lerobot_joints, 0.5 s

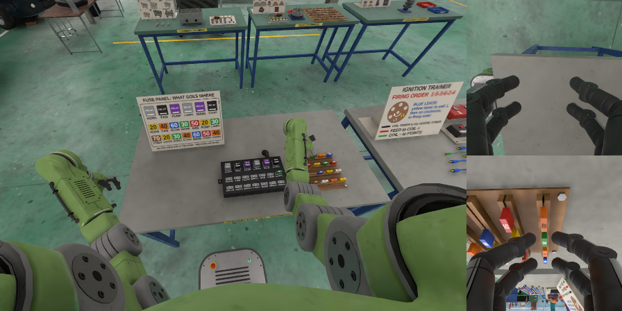R joints 15 26 5 66 113 106 131, 564 -469 76, -1 -57 -82, 100 0 -1, 18, tips 18 -17 146, 18 17 147, -18 17 146, -18 -17 146. L joints 38 -14 73 46 132 131 -86, 416 462 130, 0 0 -100, 100 1 0, 60, tips 19 38 147, 18 -38 147, -18 -37 147, -18 38 146. Torso joints 825. Base. Head -7 56. Camera 105 -9 810, 55 -7 -83, -12 -99 0
{"right_j1.pos": 14.7, "right_j2.pos": 26.2, "right_j3.pos": 4.7, "right_j4.pos": 65.6, "right_j5.pos": 112.8, "right_j6.pos": 105.6, "right_j7.pos": 130.8, "right_grip.pos": 14, "right_thumb_x.pos": 17.9, "right_thumb_y.pos": -16.9, "right_thumb_z.pos": 146.4, "right_index_x.pos": 18.4, "right_index_y.pos": 16.6, "right_index_z.pos": 146.5, "right_middle_x.pos": -18.4, "right_middle_y.pos": 16.8, "right_middle_z.pos": 146.4, "right_ring_x.pos": -18.4, "right_ring_y.pos": -17.0, "right_ring_z.pos": 146.5, "left_j1.pos": 38.5, "left_j2.pos": -14.4, "left_j3.pos": 73.1, "left_j4.pos": 45.7, "left_j5.pos": 132.2, "left_j6.pos": 131.3, "left_j7.pos": -86.0, "left_grip.pos": 47, "left_thumb_x.pos": 18.8, "left_thumb_y.pos": 37.7, "left_thumb_z.pos": 146.5, "left_index_x.pos": 18.4, "left_index_y.pos": -37.8, "left_index_z.pos": 146.7, "left_middle_x.pos": -18.4, "left_middle_y.pos": -37.5, "left_middle_z.pos": 146.7, "left_ring_x.pos": -18.4, "left_ring_y.pos": 37.8, "left_ring_z.pos": 146.5, "t1.pos": 825.4, "forward.pos": 0.0, "left.pos": 0.0, "turn_left.pos": 0.0, "pan.pos": -6.9, "tilt.pos": 55.9}

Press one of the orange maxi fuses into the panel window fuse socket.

{"right_j1.pos": 15.0, "right_j2.pos": 26.7, "right_j3.pos": 3.9, "right_j4.pos": 64.7, "right_j5.pos": 113.9, "right_j6.pos": 103.5, "right_j7.pos": 132.2, "right_grip.pos": 14, "right_thumb_x.pos": 17.9, "right_thumb_y.pos": -17.6, "right_thumb_z.pos": 145.9, "right_index_x.pos": 18.4, "right_index_y.pos": 17.0, "right_index_z.pos": 146.4, "right_middle_x.pos": -18.4, "right_middle_y.pos": 17.0, "right_middle_z.pos": 146.4, "right_ring_x.pos": -18.4, "right_ring_y.pos": -17.0, "right_ring_z.pos": 146.4, "left_j1.pos": 38.5, "left_j2.pos": -14.4, "left_j3.pos": 73.0, "left_j4.pos": 45.7, "left_j5.pos": 132.1, "left_j6.pos": 131.3, "left_j7.pos": -86.0, "left_grip.pos": 47, "left_thumb_x.pos": 18.9, "left_thumb_y.pos": 38.4, "left_thumb_z.pos": 146.5, "left_index_x.pos": 18.4, "left_index_y.pos": -38.5, "left_index_z.pos": 146.4, "left_middle_x.pos": -18.4, "left_middle_y.pos": -37.2, "left_middle_z.pos": 146.7, "left_ring_x.pos": -18.4, "left_ring_y.pos": 38.2, "left_ring_z.pos": 146.5, "t1.pos": 825.3, "forward.pos": 0.0, "left.pos": 0.1, "turn_left.pos": 0.0, "pan.pos": -7.0, "tilt.pos": 55.9}
